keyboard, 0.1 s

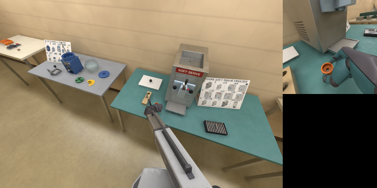R 157 910 661, -7 71 70, 100 1 9, 16, tips 15 20 122, 15 70 123, 7 32 74, -8 28 67, -17 30 59. Base. Head 21 48. Camera 961, 0 75 66, 100 0 0

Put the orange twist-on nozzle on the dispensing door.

> d3 r20 w1 e1 x15
